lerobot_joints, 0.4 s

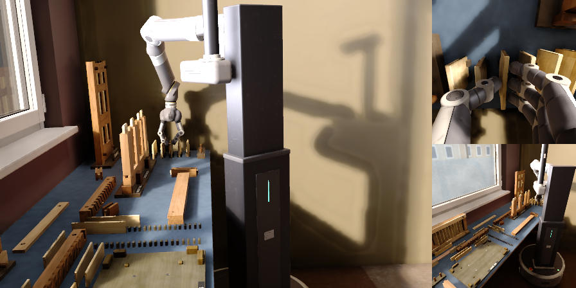R joints -24 82 -42 81 -92 -56 89, 651 -26 85, -1 8 -100, 54 84 6, 11, tips 0 -17 174, 30 17 178, 0 17 177, -30 18 177. Torso joints 981. Base. Camera -1325 981 529, 82 -53 -21, -55 -83 -4
{"j1.pos": -23.5, "j2.pos": 82.1, "j3.pos": -41.7, "j4.pos": 81.3, "j5.pos": -91.6, "j6.pos": -56.5, "j7.pos": 89.1, "grip.pos": 7, "thumb_x.pos": 0.0, "thumb_y.pos": -16.5, "thumb_z.pos": 174.4, "index_x.pos": 30.3, "index_y.pos": 17.2, "index_z.pos": 177.8, "middle_x.pos": 0.0, "middle_y.pos": 17.3, "middle_z.pos": 177.5, "ring_x.pos": -30.3, "ring_y.pos": 18.2, "ring_z.pos": 177.3, "t1.pos": 980.9, "forward.pos": 0.0, "left.pos": 0.0, "turn_left.pos": 0.0}

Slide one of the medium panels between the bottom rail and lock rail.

{"j1.pos": -23.5, "j2.pos": 82.4, "j3.pos": -41.5, "j4.pos": 81.3, "j5.pos": -91.3, "j6.pos": -56.1, "j7.pos": 88.8, "grip.pos": 10, "thumb_x.pos": 0.0, "thumb_y.pos": -20.2, "thumb_z.pos": 175.9, "index_x.pos": 30.3, "index_y.pos": 18.2, "index_z.pos": 178.5, "middle_x.pos": 0.0, "middle_y.pos": 18.1, "middle_z.pos": 178.2, "ring_x.pos": -30.3, "ring_y.pos": 18.1, "ring_z.pos": 178.0, "t1.pos": 980.8, "forward.pos": 0.0, "left.pos": 0.0, "turn_left.pos": 0.0}
